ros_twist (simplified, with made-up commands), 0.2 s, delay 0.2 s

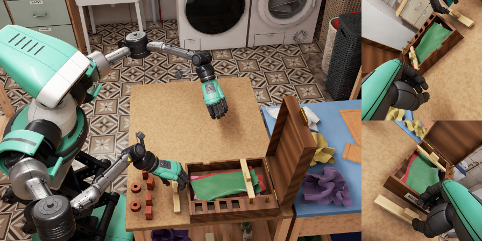R 499 -80 73, 8 1 -100, 96 26 8, 27, tips 15 26 124, 21 68 126, 4 68 125, -13 69 122, -27 70 109. L 608 213 142, 25 2 -97, -29 96 -6, 4, tips 15 -38 125, 21 -56 125, 4 -56 125, -12 -57 121, -27 -59 109. Base. Camera 716 -871 1171, -16 70 -70, 98 18 -4

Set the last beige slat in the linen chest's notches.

right_twist: {linear: {x: 0.000, y: 0.000, z: -0.021}, angular: {x: 0.00, y: 0.00, z: 0.00}}
right_gripper: {position: 0.027}
right_thumb: {thumb_x: 0.000, thumb_y: 0.000, thumb_z: 0.000}
right_index: {index_x: 0.000, index_y: 0.000, index_z: 0.000}
right_middle: {middle_x: 0.000, middle_y: 0.000, middle_z: 0.000}
right_ring: {ring_x: 0.000, ring_y: 0.000, ring_z: 0.000}
right_little: {little_x: 0.000, little_y: 0.000, little_z: 0.000}
left_twist: {linear: {x: 0.000, y: 0.000, z: 0.000}, angular: {x: 0.00, y: 0.00, z: 0.00}}
left_gripper: {position: 0.004}
left_thumb: {thumb_x: 0.000, thumb_y: 0.000, thumb_z: 0.000}
left_index: {index_x: 0.000, index_y: 0.000, index_z: 0.000}
left_middle: {middle_x: 0.000, middle_y: 0.000, middle_z: 0.000}
left_ring: {ring_x: 0.000, ring_y: 0.000, ring_z: 0.000}
left_little: {little_x: 0.000, little_y: 0.000, little_z: 0.000}
cmd_vel: {linear: {x: 0.000, y: 0.000}, angular: {z: 0.00}}
